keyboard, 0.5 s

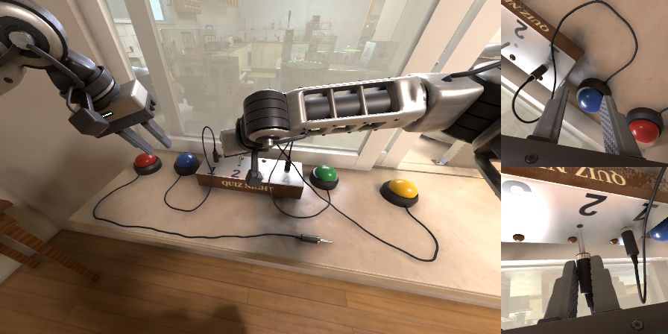R -26 251 367, -23 72 65, -94 0 -34, 15. L -204 197 309, 24 92 31, -95 29 -14, 34. Base. Head -3 40. Camera 372, 0 64 77, 100 0 0

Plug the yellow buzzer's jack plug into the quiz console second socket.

R> a4 f27 w7 i1 x15
